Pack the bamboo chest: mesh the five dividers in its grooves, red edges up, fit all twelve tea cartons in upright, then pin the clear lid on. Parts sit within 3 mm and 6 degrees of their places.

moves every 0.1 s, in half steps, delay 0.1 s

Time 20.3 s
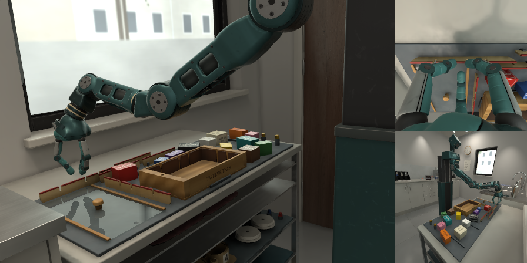C512 R411578492500600500594500534021t500480653i516509653m484509653e483528464

hold
hold
R502510501500498500500
R502518501
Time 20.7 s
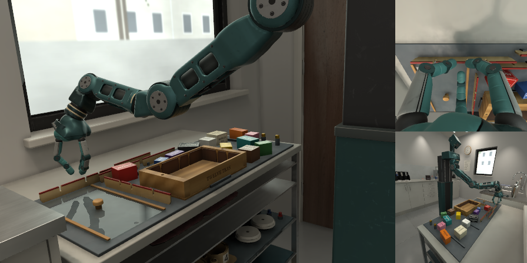C512 R411578492500600500594500534021t500480653i516509653m484509653e483527464

R502532501
R501540503t500504500i497498500m503498500
R502536501t500506500i495497500m505497500
R500522500
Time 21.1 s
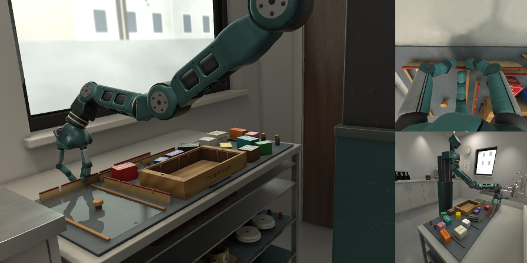C512 R411585492501600500594500535019t500482653i515509653m485509653e484528464

R498510499t500506500i495497500m505497500
Rt500506500i495497500m505497500
R500500500t500506500i495497500m505497500
Rt500506499i499499499m501500499
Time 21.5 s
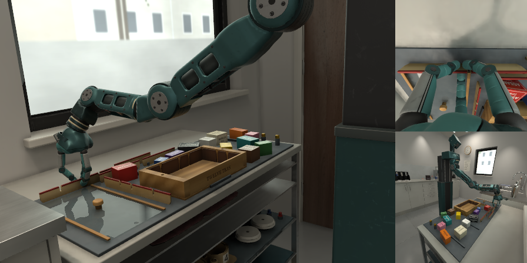C512 R411587492500600500594500535007t500489653i510506653m489506654e484528464

Rt500506497i493496496m509495495
Rt500516490i480489486m522487485
Rt500524483i470483475m533481473
Rt500526482i469482472m535480469
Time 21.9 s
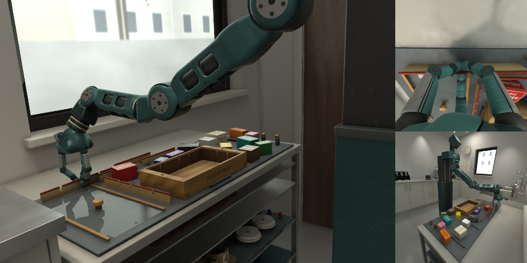C512 R411587492500600500594500535001t500493652i506504651m490506653e484528464

R500498500t500524483i469482472m535480469
R500492500t500524482e503496499
R500478500e503482499
R500464500e503468499
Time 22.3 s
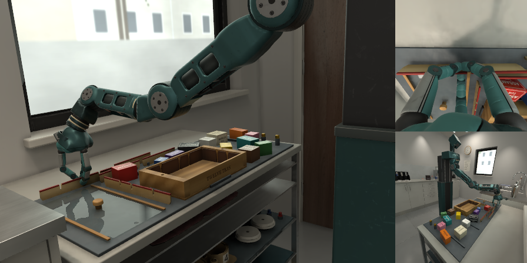C512 R411586492500600500594500535000t500494651i506503651m490506653e484528464

R500452500t500524483e501462498
R500452500e501464498
R500460500e501466498
R500466500e503466499
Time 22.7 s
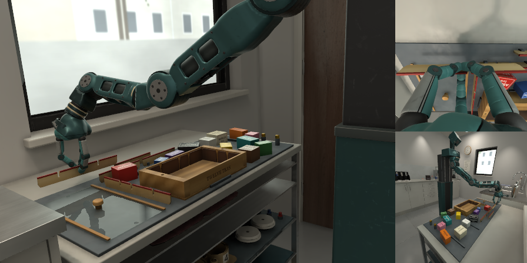C512 R411576492500600500594500535000t500494651i506503651m490506653e484521464

R500468500e503464499
R500466500e501464498
R500464500e501464498
R500462500e501464498
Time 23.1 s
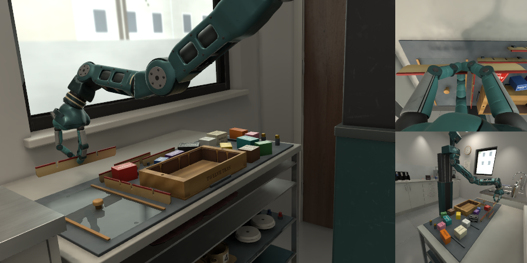C512 R411569492500600500594500535000t500494651i506503651m490506653e484513464

R500464500e503464499
R500466500e503464499
R500466500e503464499
R500466500e503464499
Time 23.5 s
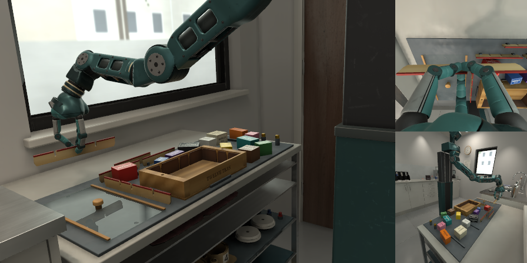C512 R411561492500600500594500535000t500494651i506503651m490506653e484506464

R500474500e503464499
Re503476499
hold
R500500500500500500500
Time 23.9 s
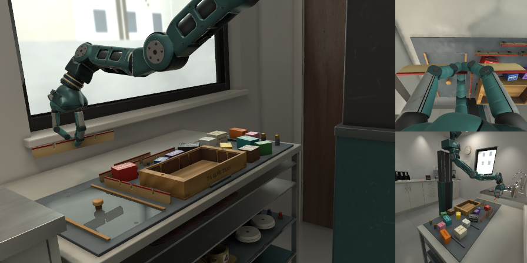C512 R411557492500600500594500535000t500494651i506503651m490506653e484499464

hold
hold
R508500502
R521500503
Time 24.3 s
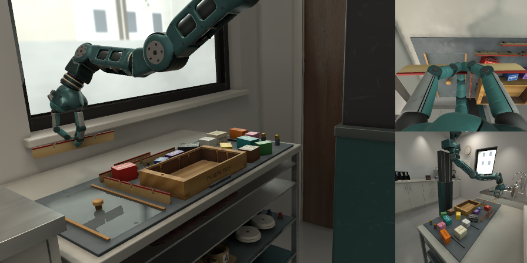C512 R411557492500600500594500535000t500494651i506503651m490506653e484499464

R548500505
R579500510
R610500515
R629500517
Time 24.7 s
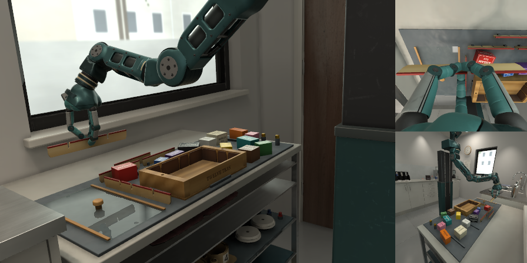C512 R423557494500600500594500535000t500494651i506503651m490506653e492508463

R639500517
R641502518
R639504517
R639508517
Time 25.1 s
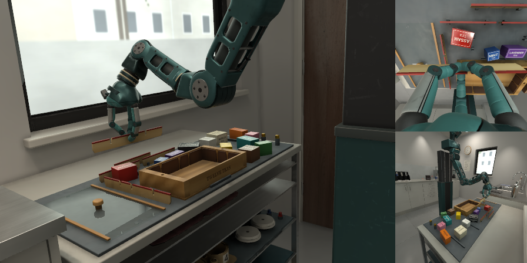C512 R452557498499600500594501535000t500494651i506503651m490506653e510522460

R639524517
R635544518
R619560515
R595564513
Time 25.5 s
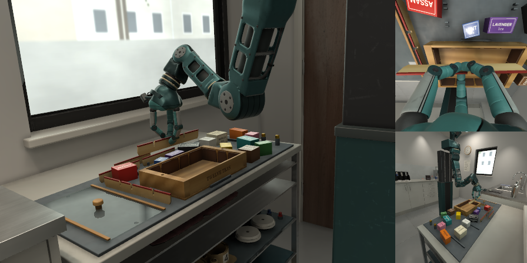C512 R481563501499600500594501535000t500494651i506503651m490506653e527529455

R560548508501502498500
R531526505
R513510501
hold
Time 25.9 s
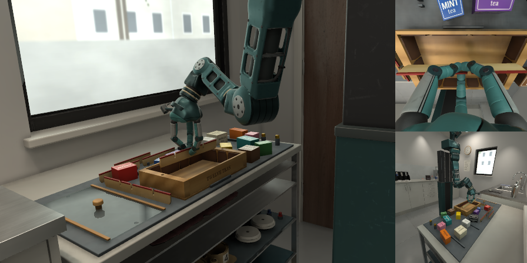C512 R492572503499600500594500534000t500494651i506503651m490506653e534532450

R500500500
hold
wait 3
R498502499498500495500
R496504498498500490500
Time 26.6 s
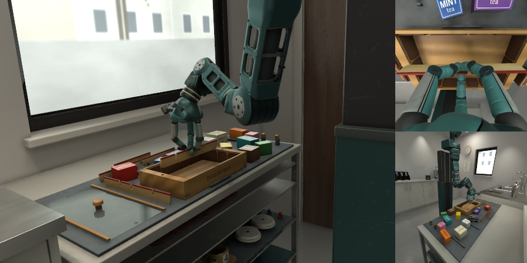C512 R492572503500600500594500534000t500494651i506503651m490506653e534532450

R498506499
R500508500
R500514500
R500522500
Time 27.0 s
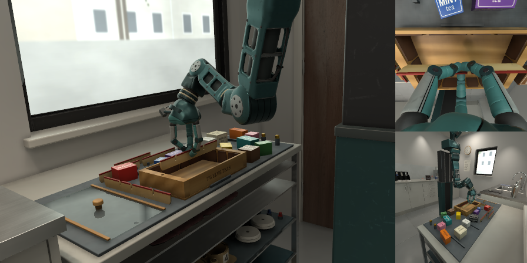C512 R492574503504600499594496534000t500494651i506503651m490506653e533532451

R500526500
R500528500
R500526500
R501526498
